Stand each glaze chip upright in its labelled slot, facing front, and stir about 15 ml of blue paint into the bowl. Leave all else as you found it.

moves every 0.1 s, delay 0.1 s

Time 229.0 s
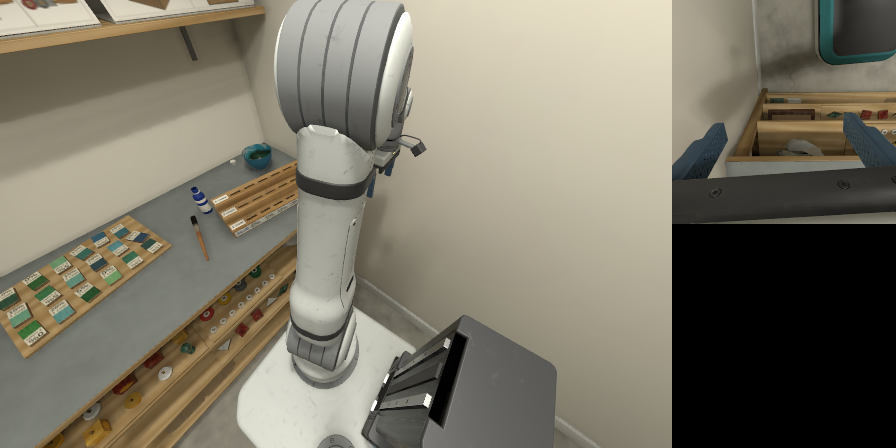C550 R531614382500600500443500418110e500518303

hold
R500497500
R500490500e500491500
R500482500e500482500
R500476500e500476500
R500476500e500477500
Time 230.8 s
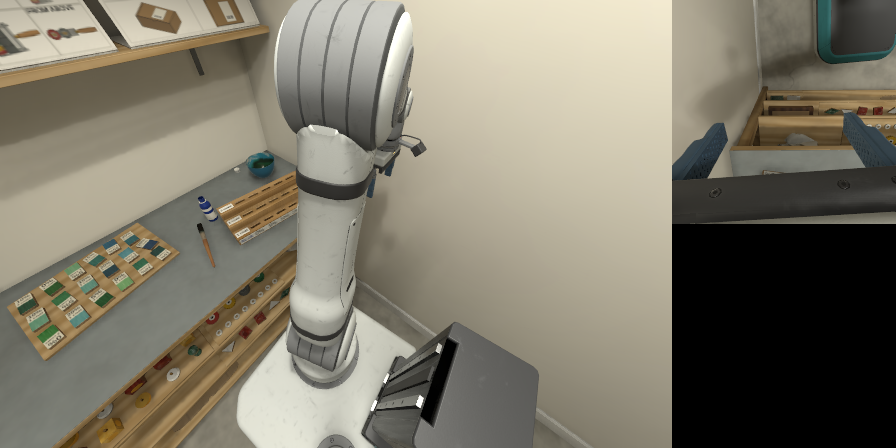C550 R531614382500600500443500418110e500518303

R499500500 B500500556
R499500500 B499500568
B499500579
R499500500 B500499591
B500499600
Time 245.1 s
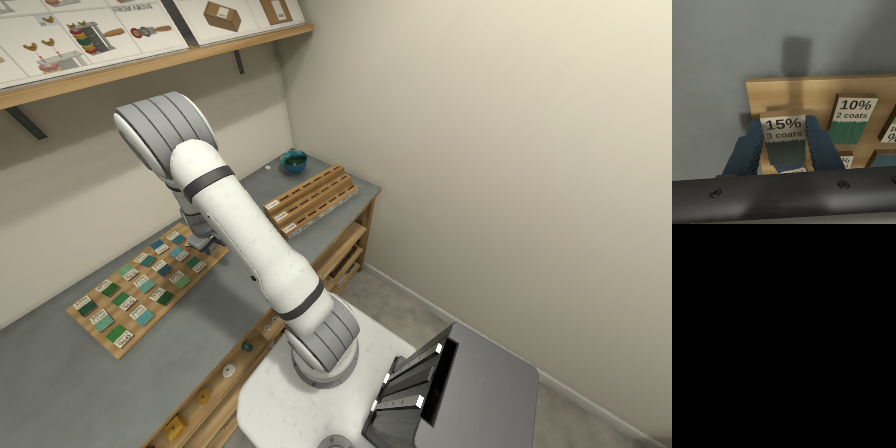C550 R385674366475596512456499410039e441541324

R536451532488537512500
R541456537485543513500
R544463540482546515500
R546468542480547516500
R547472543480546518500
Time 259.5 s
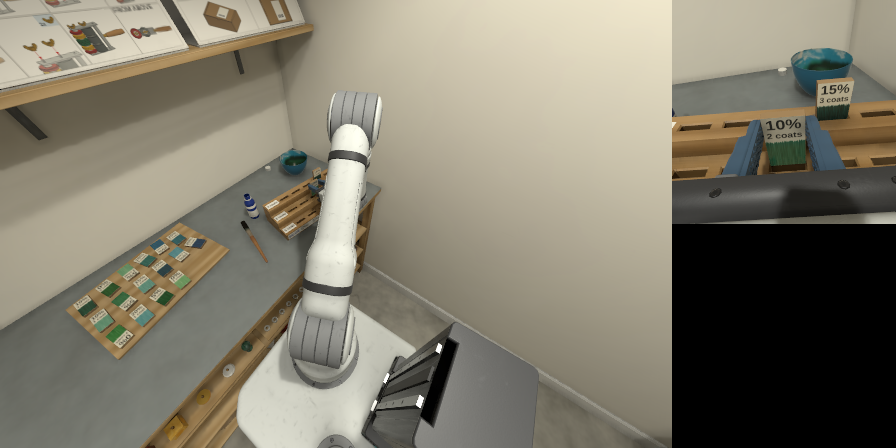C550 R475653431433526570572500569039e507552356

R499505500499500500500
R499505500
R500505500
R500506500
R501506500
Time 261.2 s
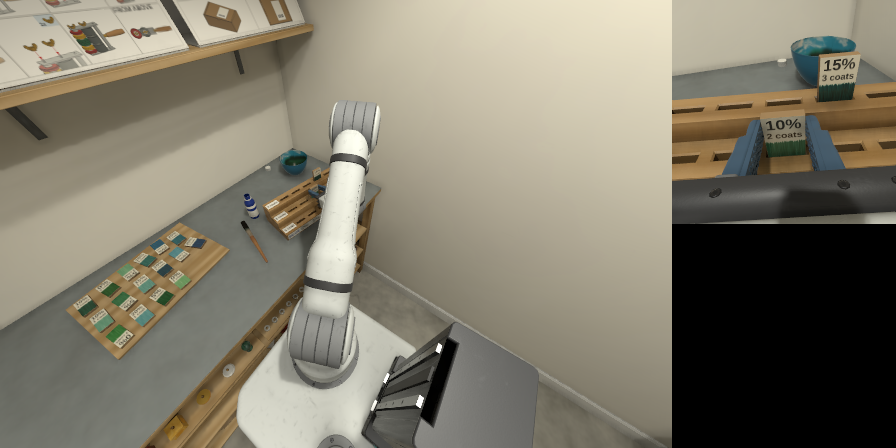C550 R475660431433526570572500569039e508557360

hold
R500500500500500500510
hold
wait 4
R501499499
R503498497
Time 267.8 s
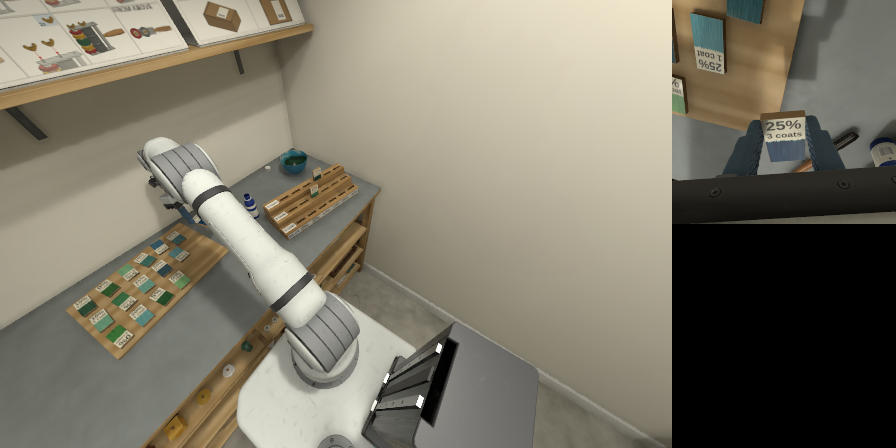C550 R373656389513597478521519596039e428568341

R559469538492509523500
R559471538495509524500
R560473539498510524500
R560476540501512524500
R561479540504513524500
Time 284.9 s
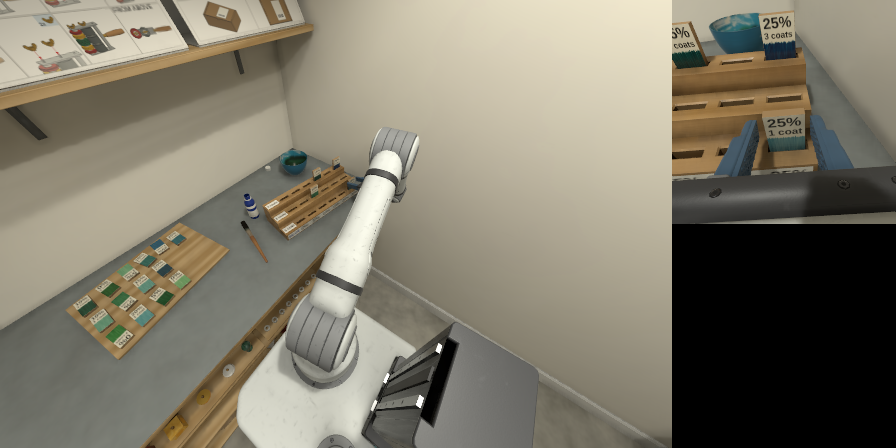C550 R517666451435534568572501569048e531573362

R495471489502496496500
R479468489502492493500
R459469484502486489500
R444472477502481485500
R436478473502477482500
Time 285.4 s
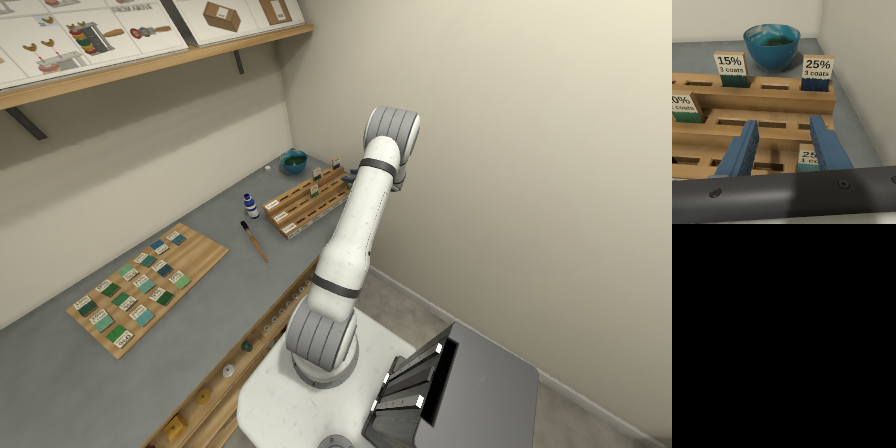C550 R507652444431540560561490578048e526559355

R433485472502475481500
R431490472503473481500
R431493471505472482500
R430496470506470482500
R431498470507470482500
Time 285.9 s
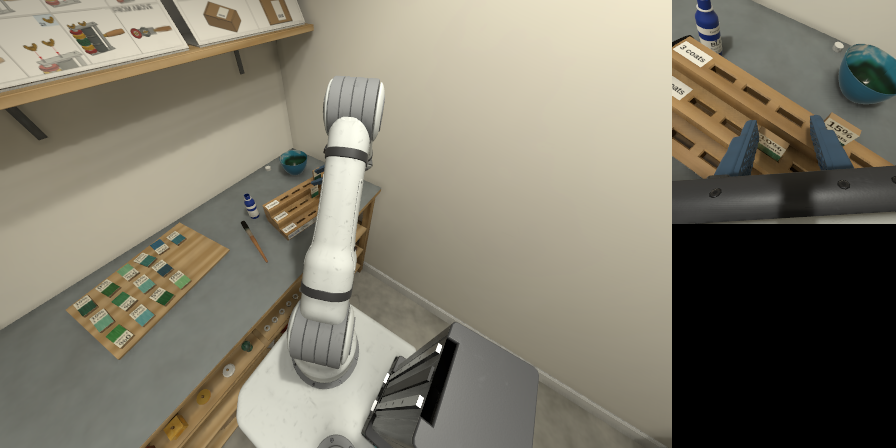C550 R473645430427561530514471595048e506544349

R431500471508469482500
R431502471510468483500
R430503471511467484500
R431504470512467485500
R431504471513467486500
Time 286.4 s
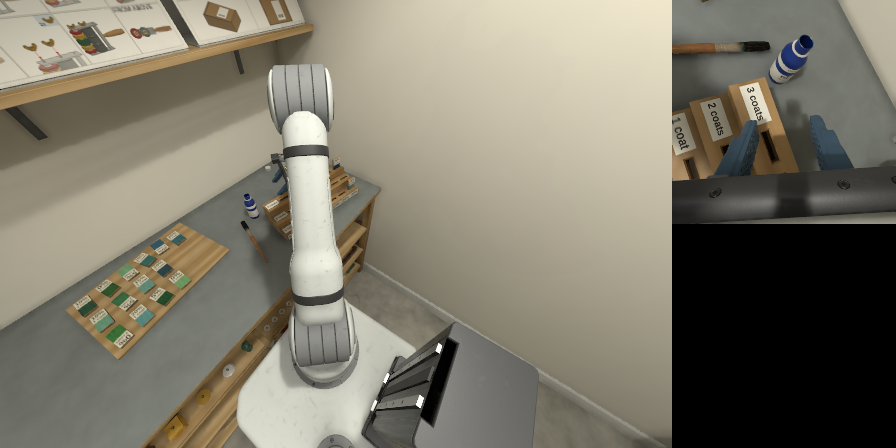C550 R438646415440580504452461579048e485539344

R432505471514467487500
R431507471514467488500
R431509470515467489500
R431509471516467490500
R432510471516467491500
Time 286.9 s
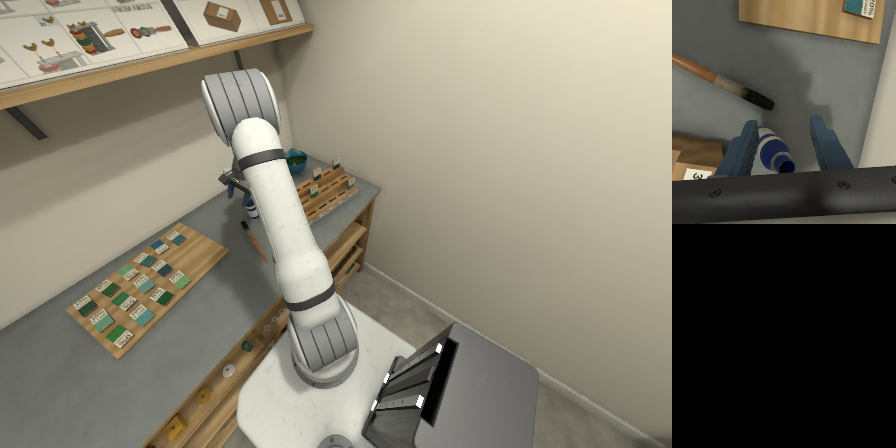C550 R403650400460592496411463526048e463539338

R432511471516468492500
R433513471517468494500
R433514471517469495500
R433515471517470495500
R433517471517471496500
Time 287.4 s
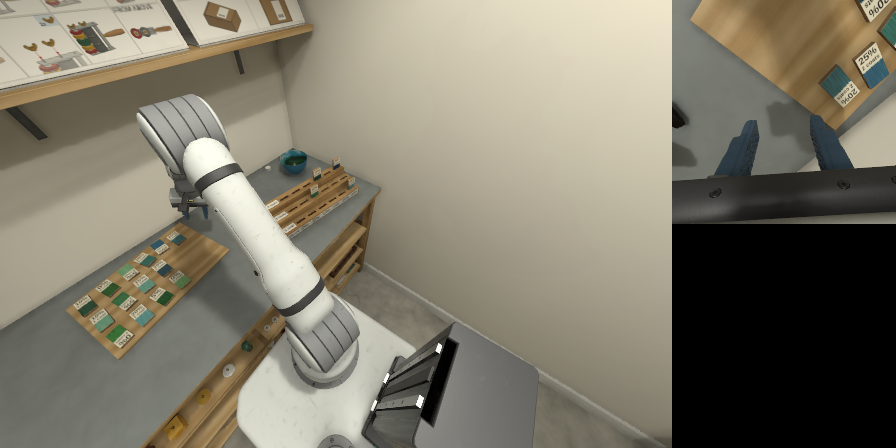C550 R368656385473596505410476464048e441546331

R434520472517471497500
R437524473516472498500
R444526476514476498500
R459526483510483499500
R476522490505490499500
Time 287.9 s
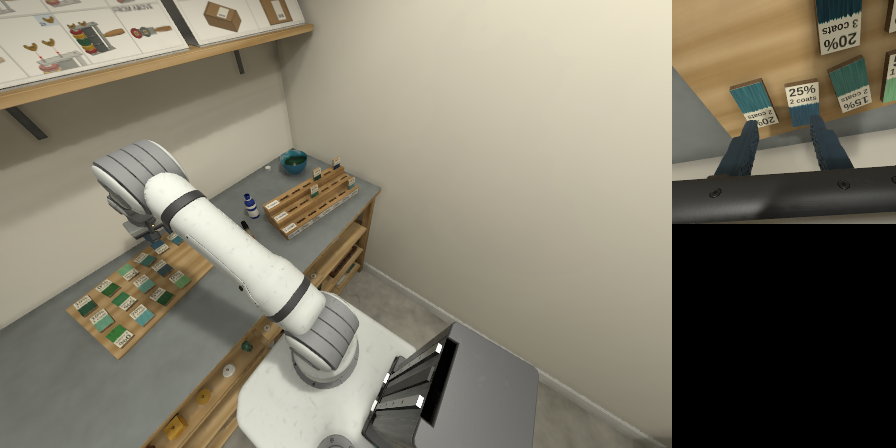C550 R336668372473594519437497422048e421559323

R490515496502496500500
R497509499
hold
R501501501500500500500
hold
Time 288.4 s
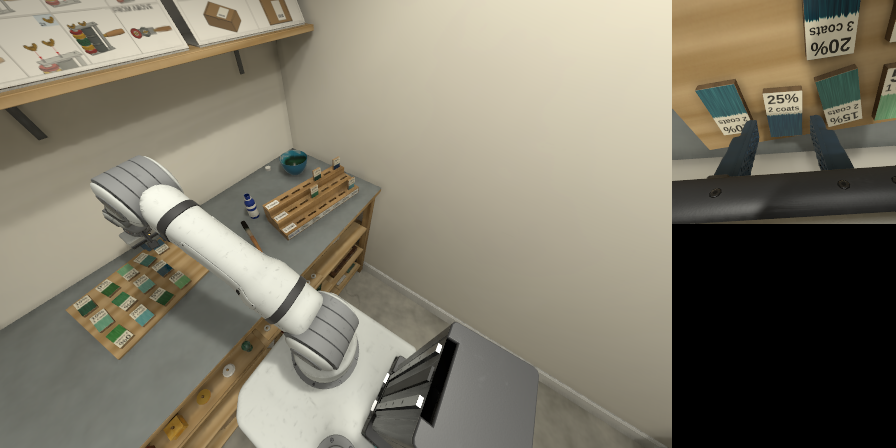C550 R332674370472594520442500419048e415566322

R501500500
R500502500
R499508500
R498514501500501500500
R497516501
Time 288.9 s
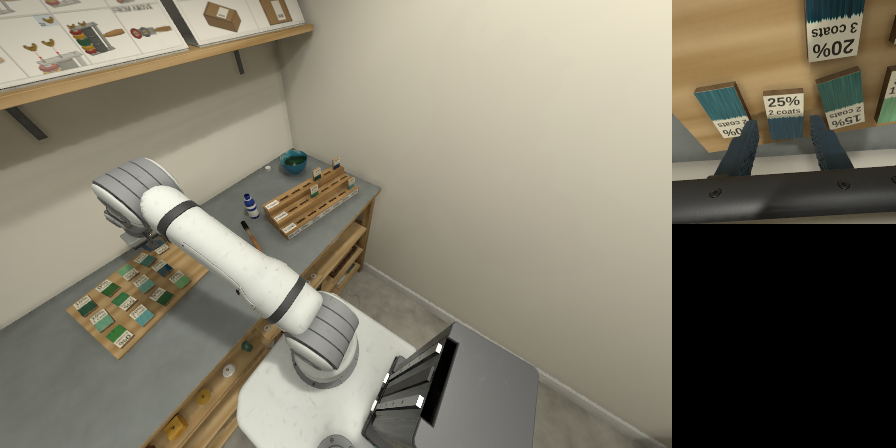C550 R332676370472594520442500419048e415567322

R498514501
R500512500
R500507500
hold
hold
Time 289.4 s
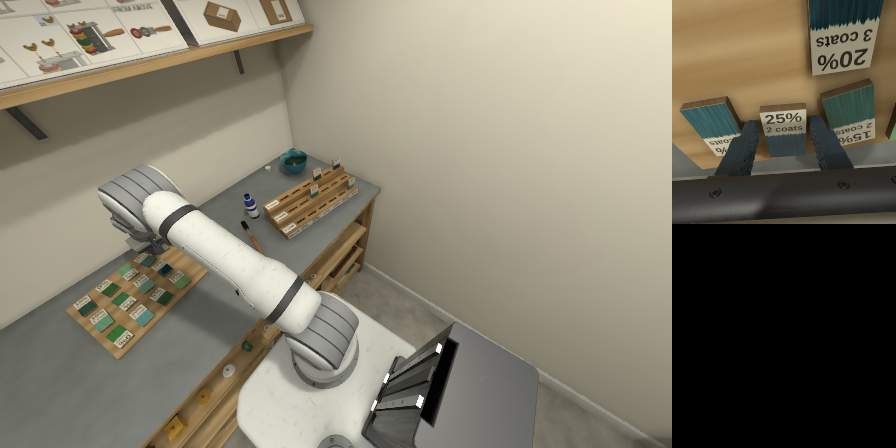C550 R331682371472594520441500419048e413571323

hold
R500500500500500500460
R500500500500500500460
R501500500500500500460
R501500500500500500490
R500498500500500500490
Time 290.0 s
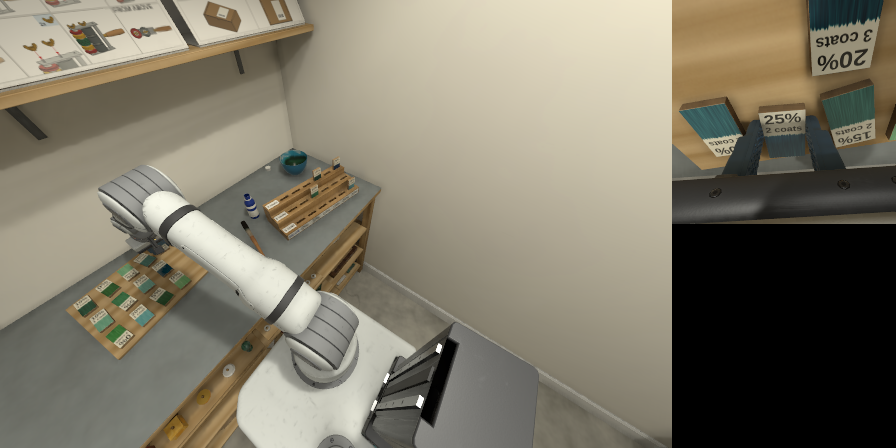C550 R331682371472594520441500419039e413571323

R500495500500500500490
R502486500500501500500
R506473502499503501500
R514461507497507503500
R529455515494513504500
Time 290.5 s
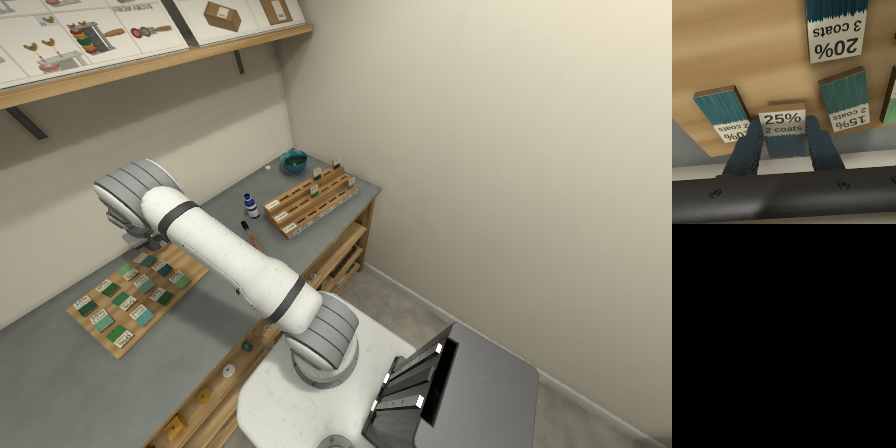C550 R332674371472594520439499421039e415568322

R543455523491519505500
R553459528487524505500
R557465530485527505500
R560470531484529506500
R562474532484530506500
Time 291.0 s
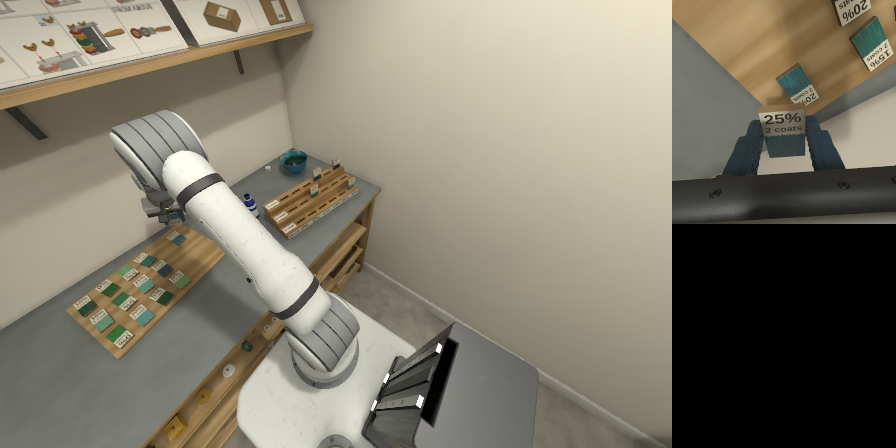C550 R356654384470594513415479452039e432549326

R563476533484531507500
R563479533484531508500
R564481533484531509500
R565482533485532510500
R565484534485532511500
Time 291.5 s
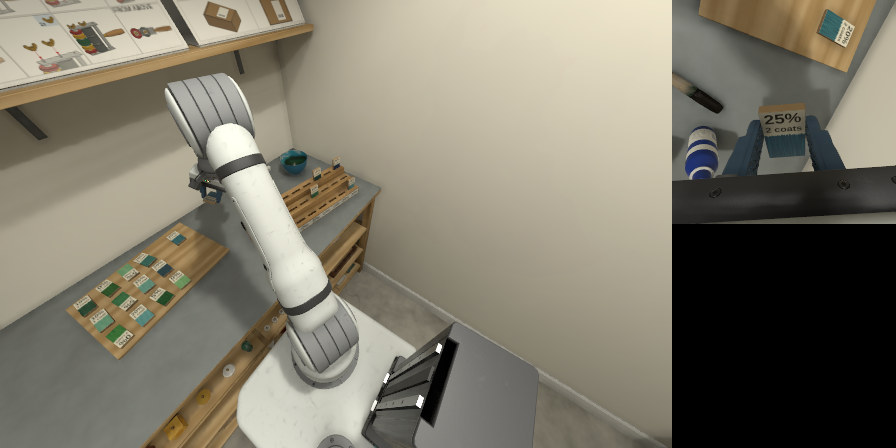C550 R388643401461592505409460512039e454539332

R565486534485532512500
R565487534485532513500
R565488534486532514500
R565490533487531515500
R565492534487531516500
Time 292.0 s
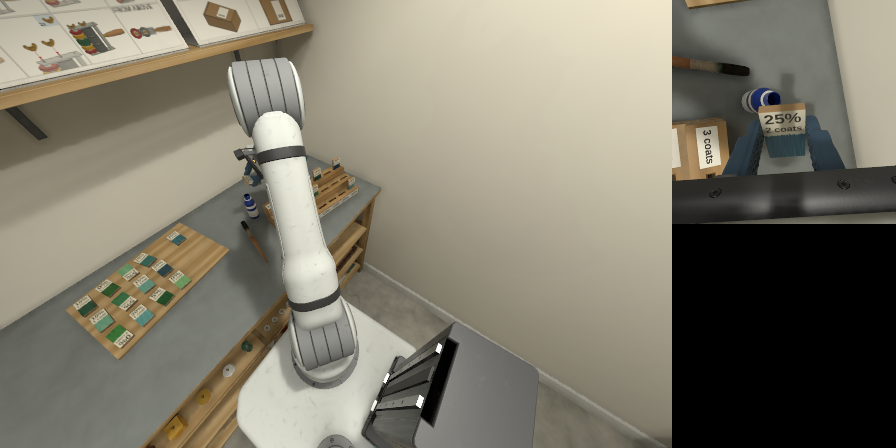C550 R422636418444582510443453568039e473535338

R565493534488531517500
R566494534489530517500
R566495534490529518500
R566497535491528519500
R566500535492528519500
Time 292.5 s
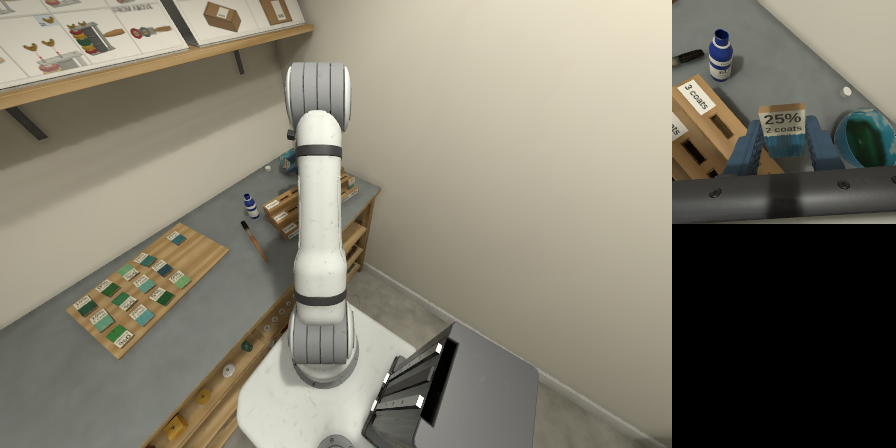C550 R455633435431566529501462592039e492538343

R566503534493527520500
R566506534495526520500
R565510534496525520500
R564515533496523520500
R559522530496521519500
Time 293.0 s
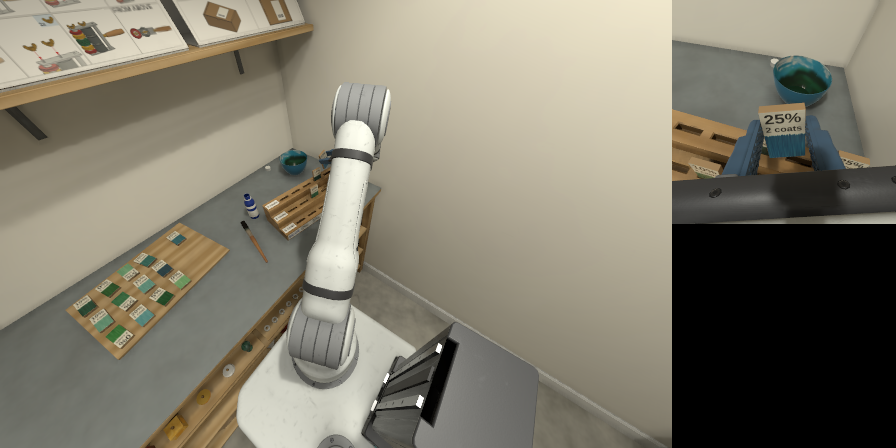C550 R489636453430545555553482583039e510547351

R548530525497517515500
R533535518497512511500
R517535510498506506500
R506530504498503503500
R500520500
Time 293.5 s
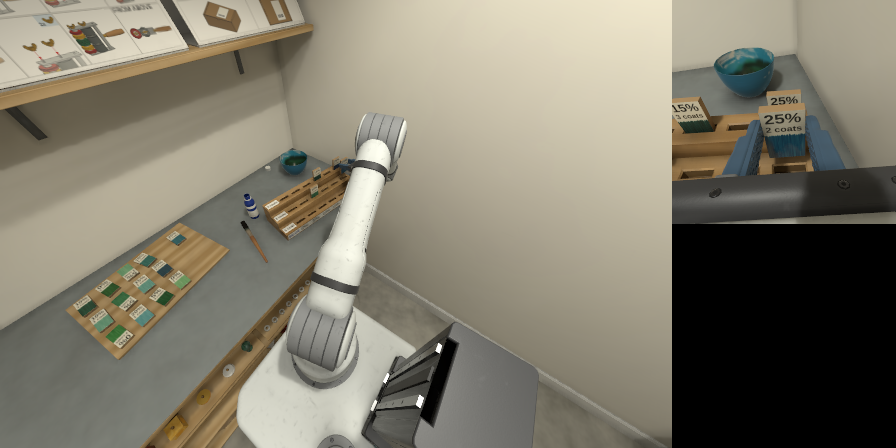C550 R508651462435534568572500569039e522564361

R499510499
R499504500
hold
hold
hold
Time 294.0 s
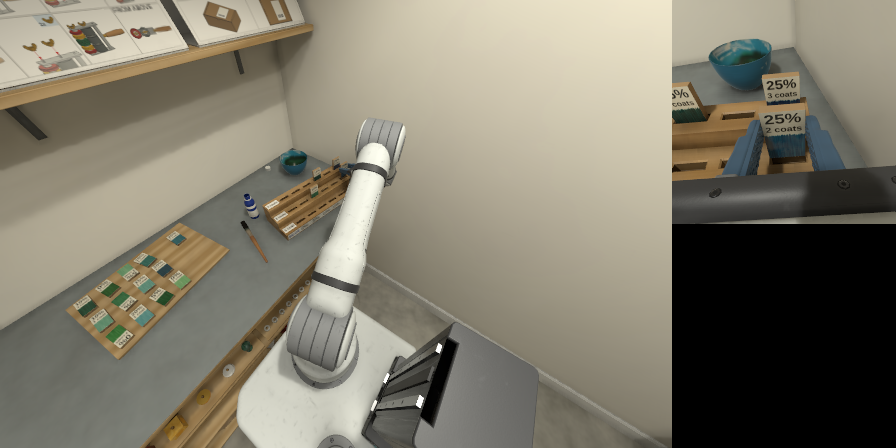C550 R507655462435535568573500569039e523568363

R500500500
R500503500
R500505500501500500500
R500506500
R500506500
R500506500
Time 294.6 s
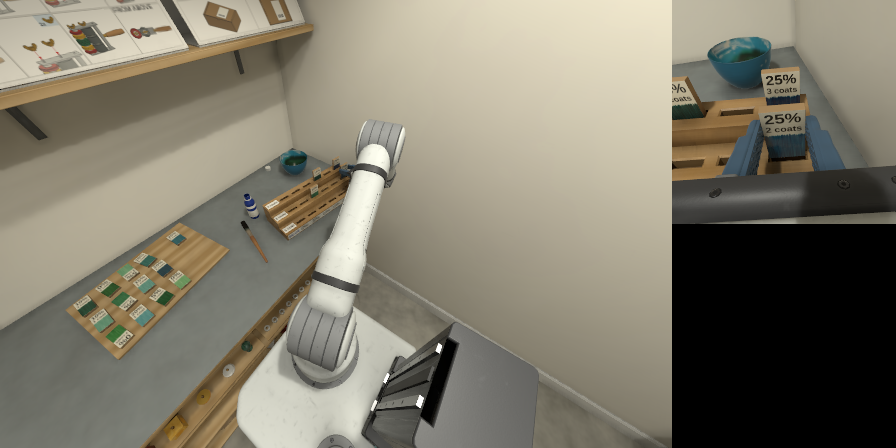C550 R507657462435534568573500569039e523569363

R500506500
R500506500
R500505500
R500505500
R500506500
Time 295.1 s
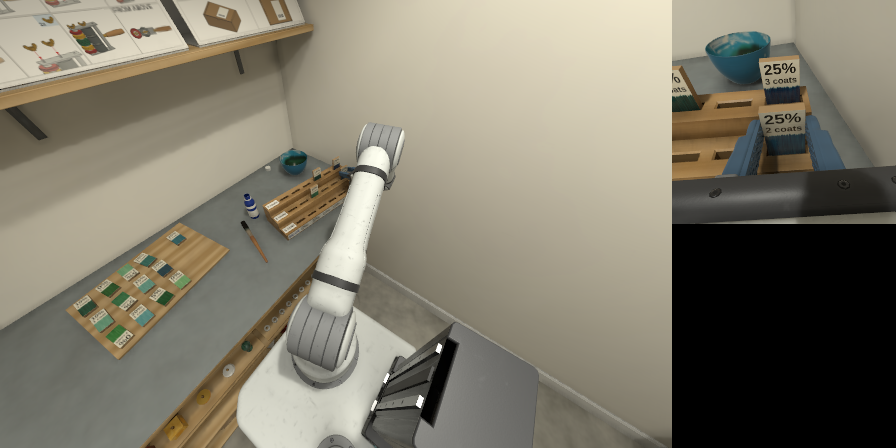C550 R507660462435534568573500569039e523571364

R500507500
R500506500
hold
hold
R500501499500500500514
hold
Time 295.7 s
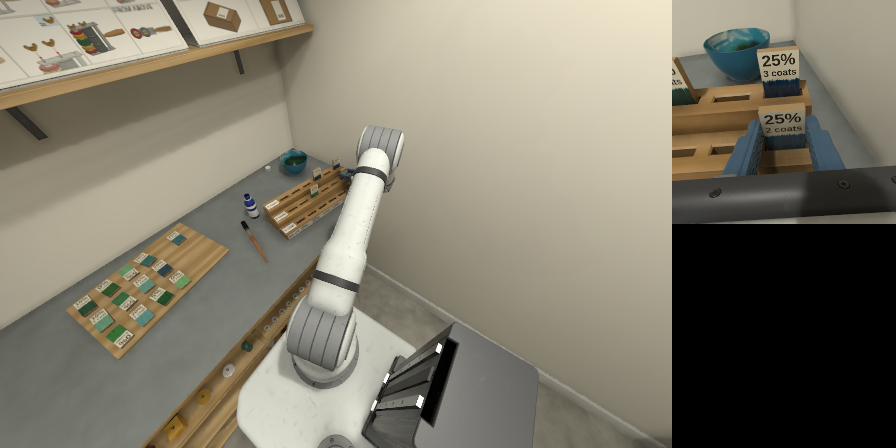C550 R507663462435534568573500569039e524573365

hold
hold
hold
hold
R501499500
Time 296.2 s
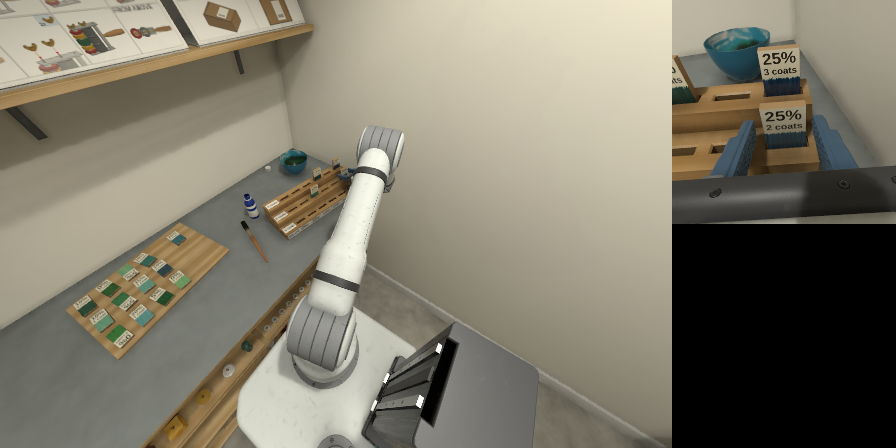C550 R507663462435534568573500569053e524573365

R503497498
R505493494
R508487490500499499500
R507481487501498498500
R497478485505493493500
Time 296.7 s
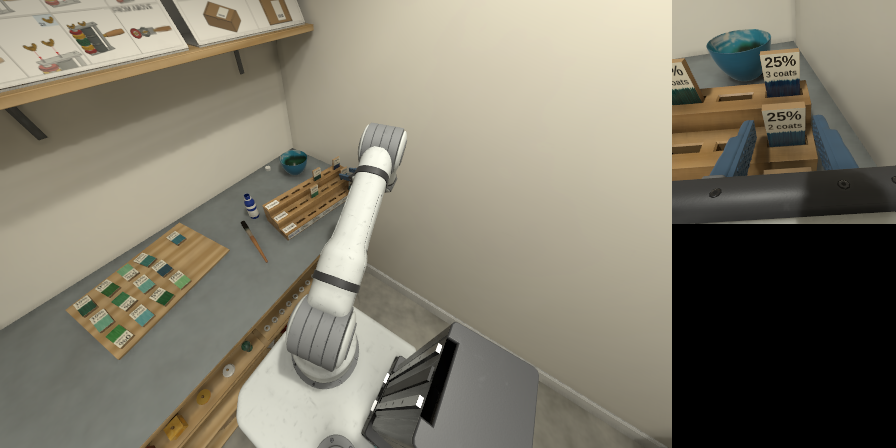C550 R509660460435534568572499569053e525570363

R481477481510487487500
R461479471516477478500
R449483461522468472500
R443488455526462470500
R442492454527459471500
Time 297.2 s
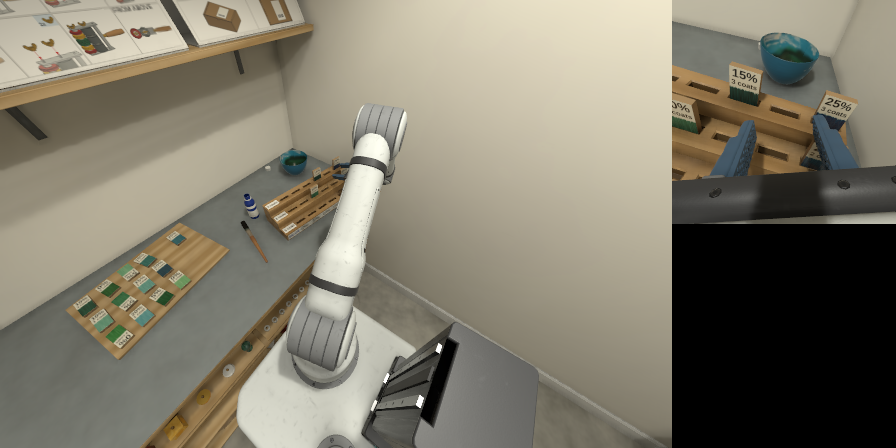C550 R497650447427541555544465583053e519557357

R441495455528457474500
R442497455529455477500
R444499456529454481500
R445500457529453483500
R446502458529452486500
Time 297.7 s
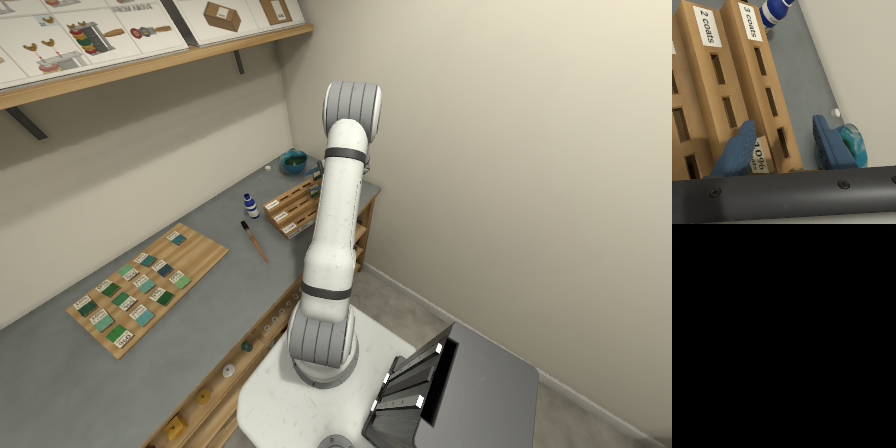C550 R468647425420556520462425554053e504546351

R447502459529451489500
R449503460528450492500
R450503461528449494500
R451504461527449497500
R451505462525449499500
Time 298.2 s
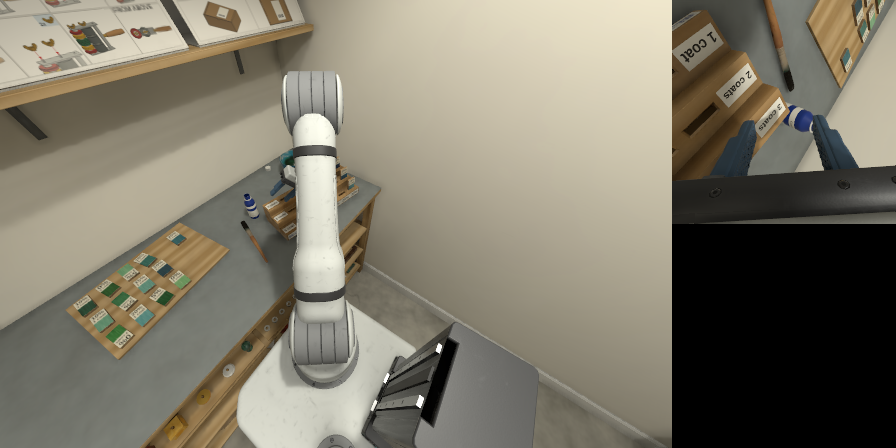C550 R441648404430569485438430465053e487541347

R452505463524448500500
R453505463523448501500
R454506463521447503500
R454506464520447505500
R454507465518446506500
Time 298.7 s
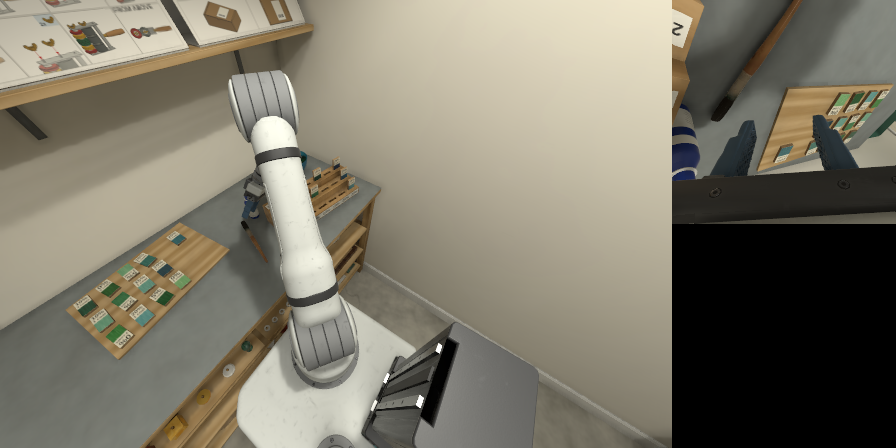C550 R417651385455581462503459409053e468541343

R455508464517446506500
R455509464515446507500
R455509464514445508500
R455511464513445508500
R455512464511445507500
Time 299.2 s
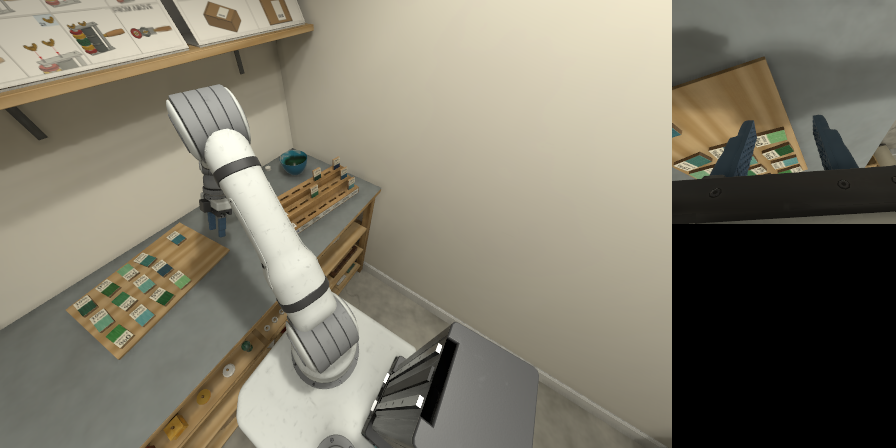C550 R394655367486590458584488447053e447544335

R455513464510444507500
R455516464509444506500
R455520464507445505500
R457523466506448504500
R466525473503459502500
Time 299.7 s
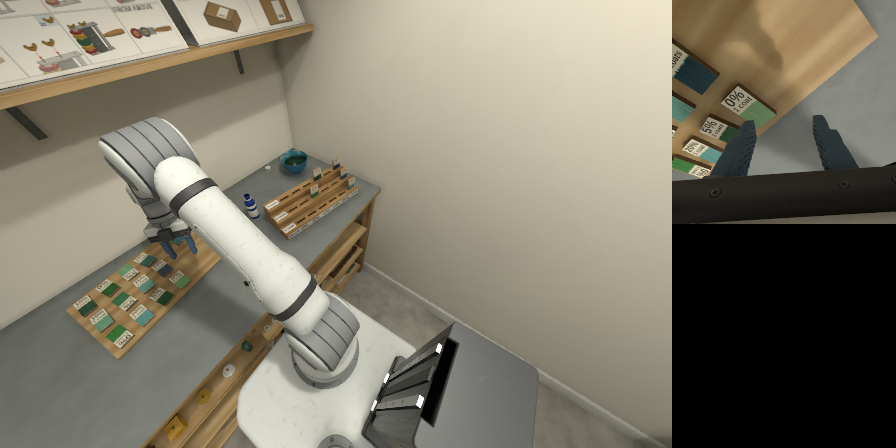C550 R371663348511596473591501541053e427552323

R477523482502473501500
R489518491501486500500
R496512497
hold
hold
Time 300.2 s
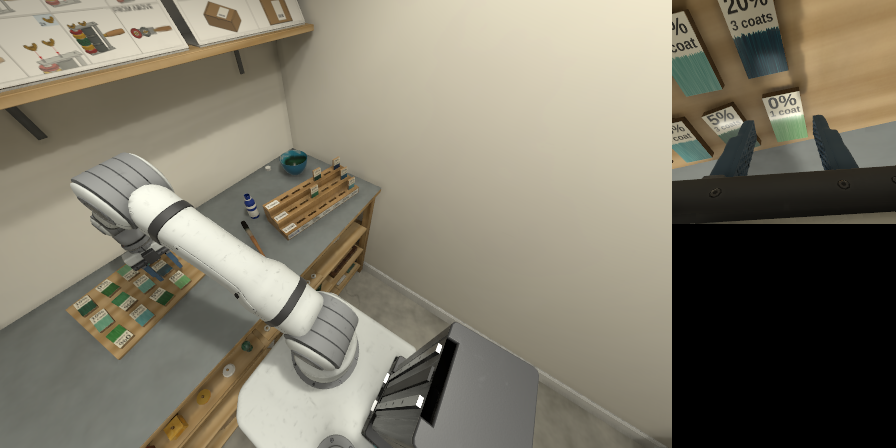C550 R360674340520597484564499577053e416562317

hold
hold
R500506501499499500500
R500513501499497500500
R500517501
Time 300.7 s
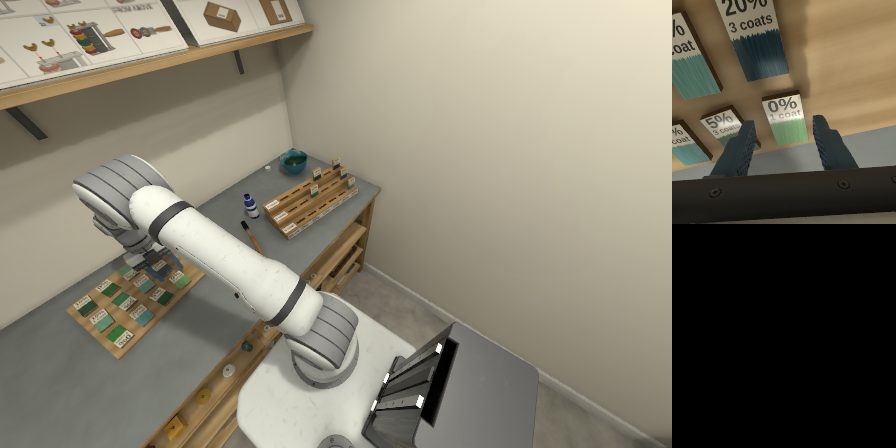C550 R360675340520597483564500577053e415562317

R500516500500498500500
R501512500
R501508500
R500504500
hold
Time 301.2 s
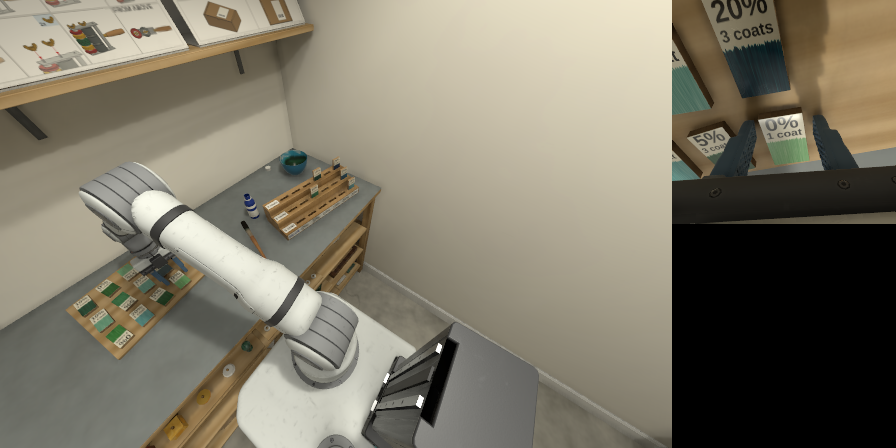C550 R360682340521596484562500579053e413567318

R500500500
hold
R500499500500500500460
R500499500500500500460
R500500500500500500460
R500500500500500500460
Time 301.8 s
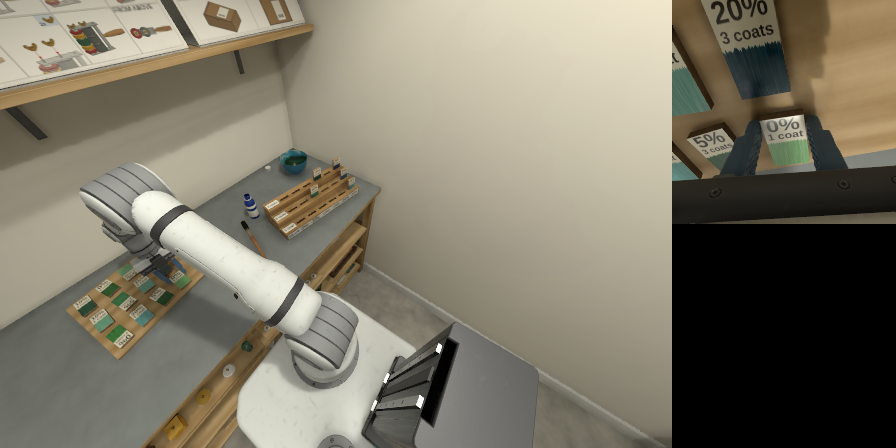C550 R360682340521596484562500579040e413567318

R500500500500500500490
R500500500501500500490
R501499500501500500490
R501496500
R501491501499502500500
R506484503498510500500
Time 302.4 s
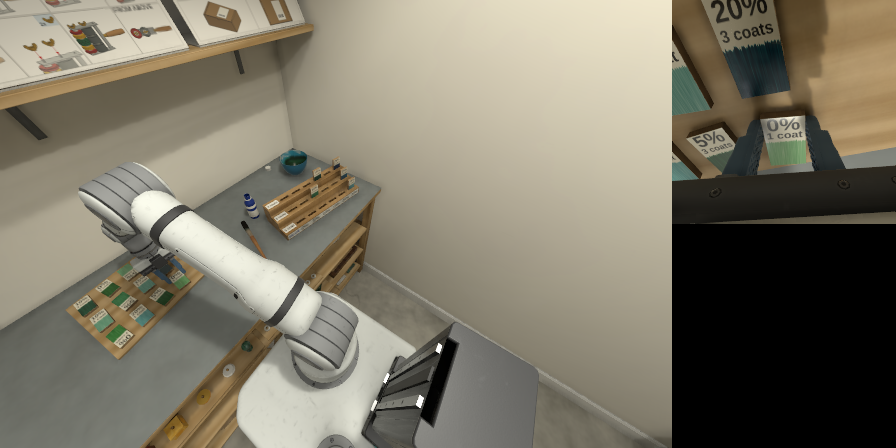C550 R360681340521597484562500579039e413566318

R512479507496520500500
R522476513493535498500
R530477519490547496500
R534481521487554494500
R534483520485555493500
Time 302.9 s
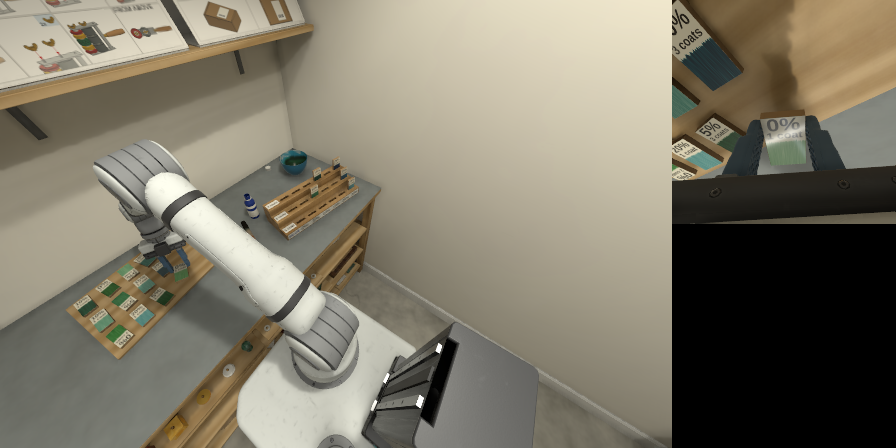C550 R368672345512594468590503543039e422558325

R533484520483554491500
R532485520482552490500
R533486520480551490500
R533487519478551489500
R533488519476550489500
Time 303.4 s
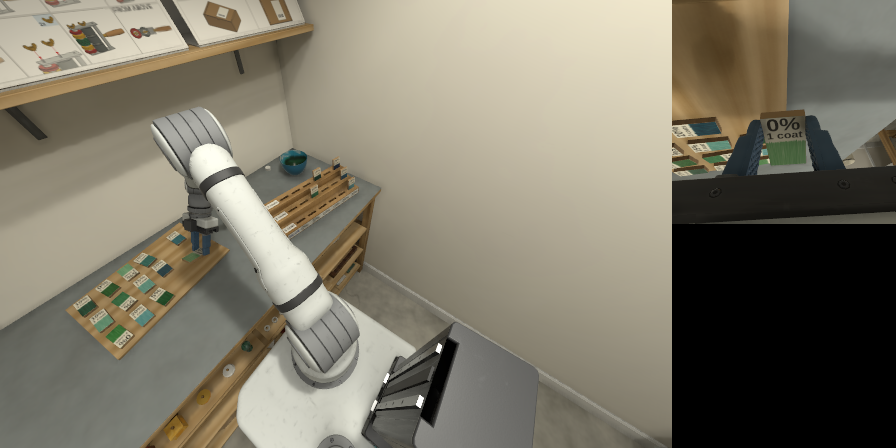C550 R385664355481581444587487452039e440552338

R532488520474549489500
R532489520472548490500
R532489520471548490500
R533490519469546491500
R533490519468545493500
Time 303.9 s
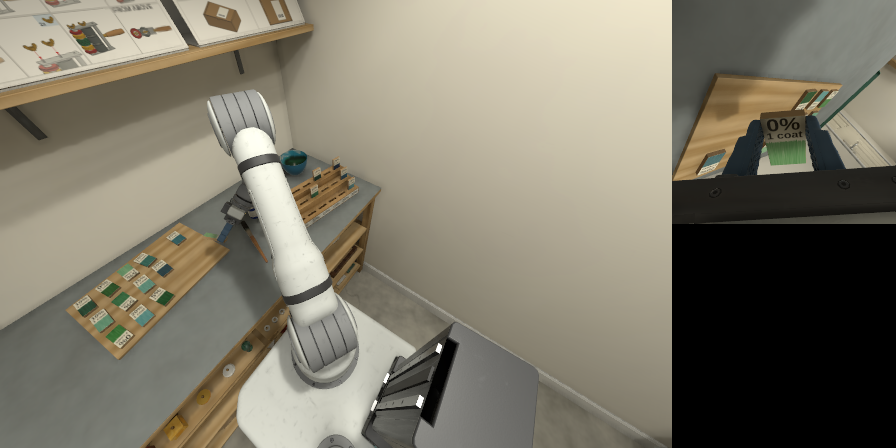C550 R401658365443560445517442420039e459548347

R533490520466544494500
R533490520464544496500
R533491520463543498500
R533492520462542500500
R534492521462541502500
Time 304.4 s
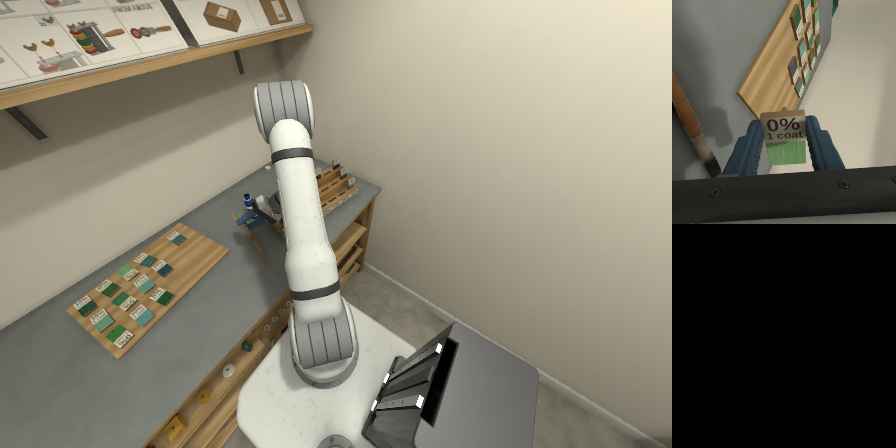C550 R418653375413540473464409479039e477546351

R535493521462541505500
R536493522461541508500
R537494522461540510500
R538495523462539513500
R539497523463539516500
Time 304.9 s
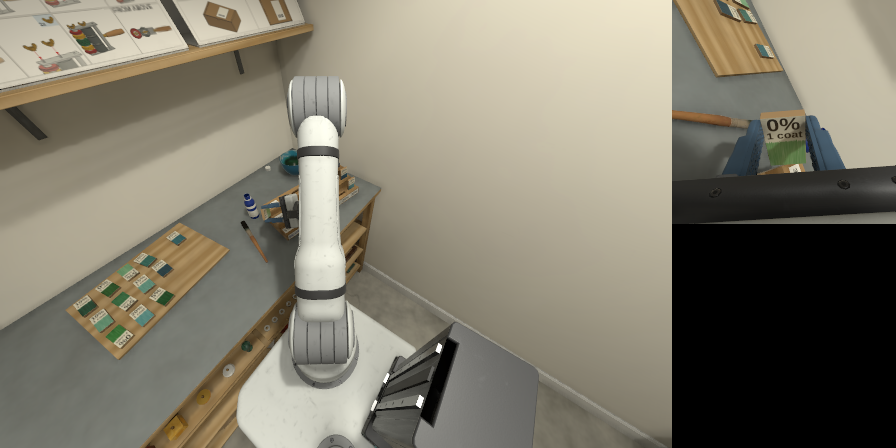C550 R436649386406527518489422562039e492544350

R540499524464539520500
R540502525465538522500
R537510523469534521500
R532517520474529519500
R520524512483519513500
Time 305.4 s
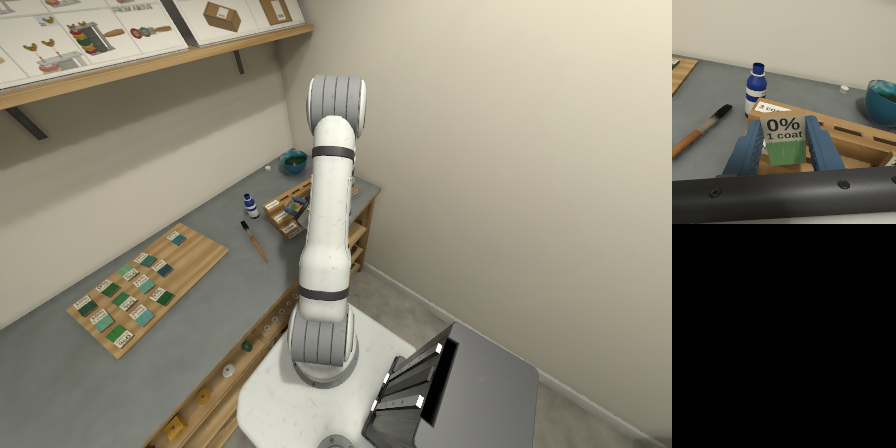C550 R456650399425524561558480579039e499544350

R508526506491509506500
R501521501
R500512500
R500505500
hold
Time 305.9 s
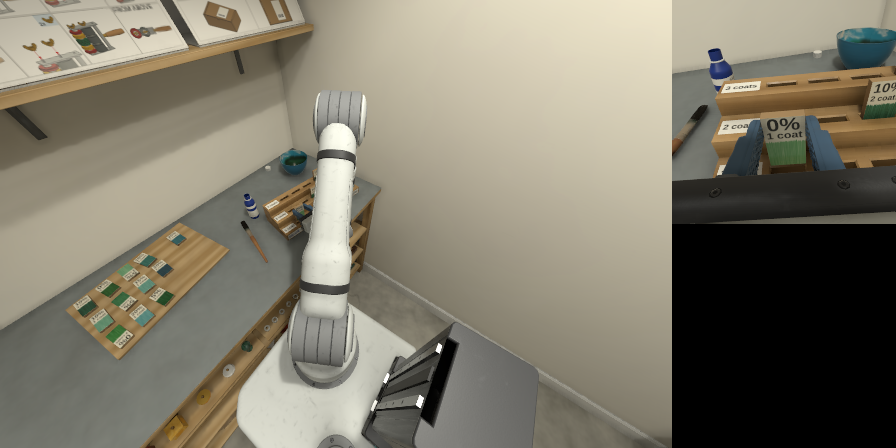C550 R462660402433526570572500569039e501552357

R499500500
hold
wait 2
R500501500
R500504499
R500506499
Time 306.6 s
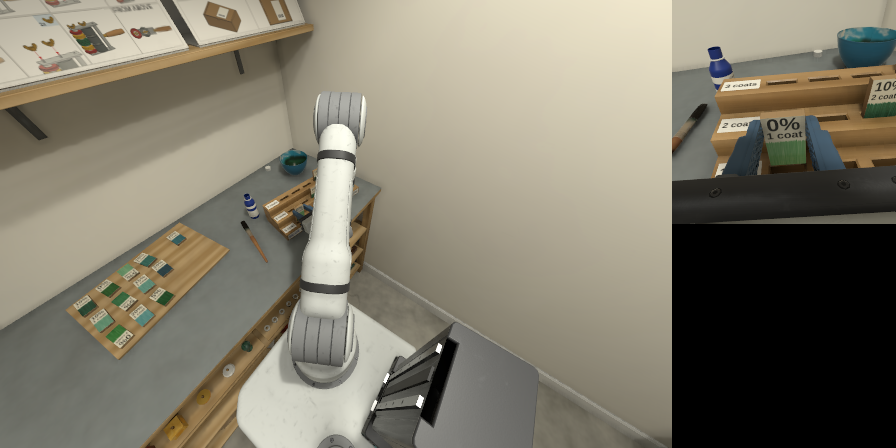C550 R462661402433526570572500569039e501553358

R500506499
R500505499499500500500
R500505499
R500506500
R500506500
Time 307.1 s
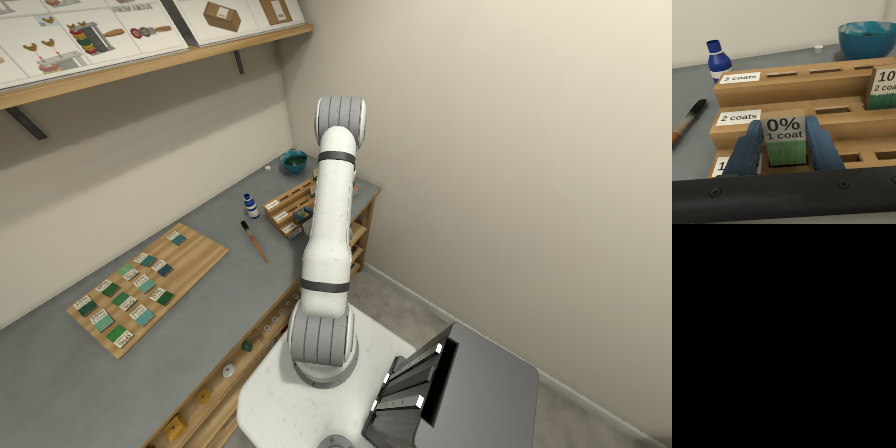C550 R462664401433527569572501569039e501555360

R500506500
R500506500
R500506500
R500506500
R500506500
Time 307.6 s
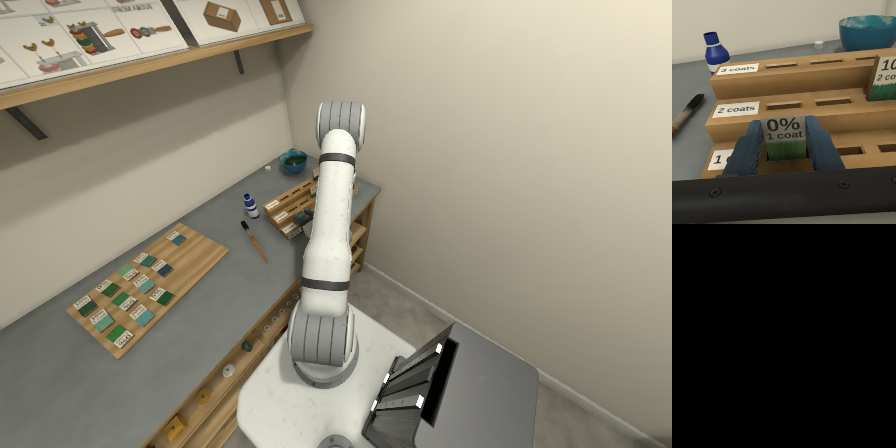C550 R462667401433527569572501569039e501558362

hold
hold
hold
R500500500500500500500
hold
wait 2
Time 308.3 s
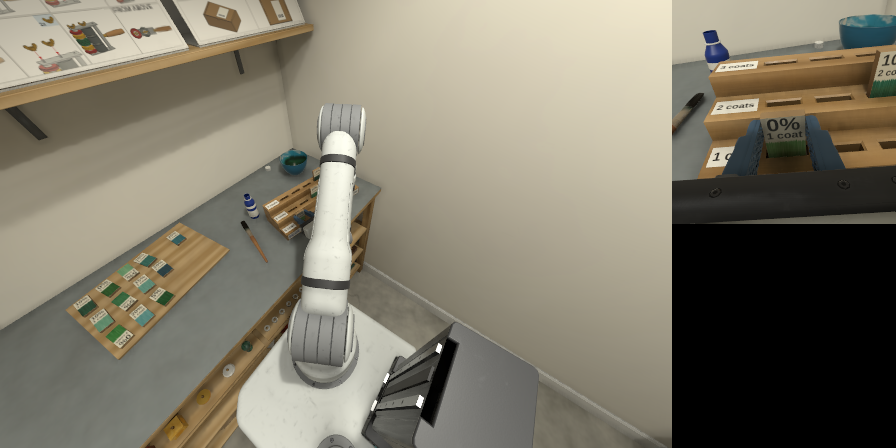C550 R462668401433526570572501569039e501560363

R500500500500500500514
hold
hold
hold
R501499499
R503498497500500499500
